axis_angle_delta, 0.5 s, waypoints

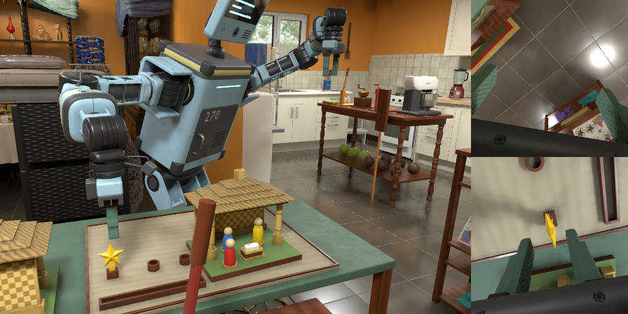R 319 -722 125, 1 1 -100, 79 -61 0, 36. L 468 251 448, 0 0 -100, 0 100 0, 110. Base. Camera 907 -1187 467, -50 83 -25, 85 52 2

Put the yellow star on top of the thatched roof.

right position: -0.4 -0.6 -0.3; rotation: -0.99 0.10 0.06 0.2
left position: 0.0 0.0 0.0; rotation: 0.29 0.54 0.79 0.2
base: 0.0 0.0 0.0
